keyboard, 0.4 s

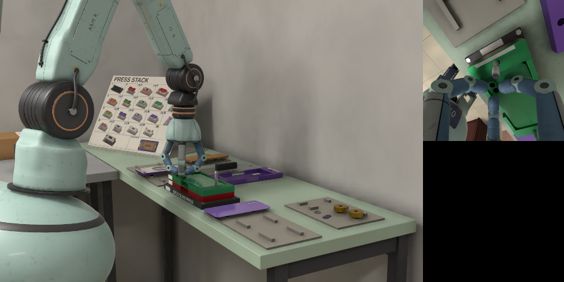R -81 327 1354, -5 100 -2, 86 3 -51, 19, tips 0 -18 132, 15 8 132, -15 9 132. Base. Camera 374, 0 17 98, 100 2 0

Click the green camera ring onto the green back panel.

> d1 r4 w1 i1 l1
